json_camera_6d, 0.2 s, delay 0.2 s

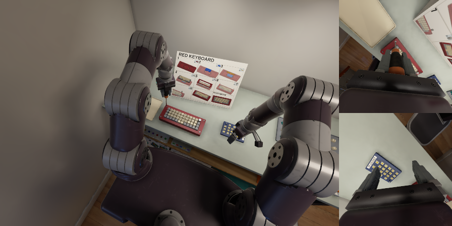R 362 129 821, 0 50 86, -89 39 -23, 88. L -21 -114 895, 0 50 86, 96 -24 14, 30. Base. Head 24 60. Camera 1751, 0 -50 -87
{"right": {"position": [0.362, 0.129, 0.821], "rotation": [0.455, 0.771, -0.445, -0.891, 0.391, -0.232], "gripper": 0.088}, "left": {"position": [-0.021, -0.114, 0.895], "rotation": [-0.273, -0.832, 0.483, 0.962, -0.236, 0.138], "gripper": 0.030}, "base": [0.000, 0.000, 0.000], "head": [0.420, 1.050]}

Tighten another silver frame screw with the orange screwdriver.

{"right": {"position": [0.362, 0.128, 0.821], "rotation": [0.455, 0.771, -0.445, -0.891, 0.391, -0.232], "gripper": 0.088}, "left": {"position": [-0.021, -0.112, 0.897], "rotation": [0.028, -0.868, 0.495, 1.000, 0.022, -0.018], "gripper": 0.000}, "base": [0.000, 0.000, 0.000], "head": [0.419, 1.050]}
